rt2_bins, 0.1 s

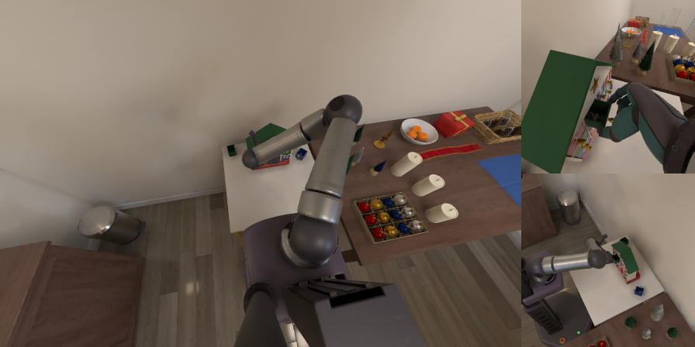R 529 -3 199, 55 3 -84, 4 -100 -1, 29, tips 14 16 124, 15 76 125, 7 45 63, -10 43 56, -22 42 51. Base. Camera 8 141 934, 49 -9 -87, -19 -98 0

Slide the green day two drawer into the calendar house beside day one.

0 132 128 128 128 129 127 218 128 128 128 128 128 128 128 128 128 128 128 128 128 128 128 128 128 128
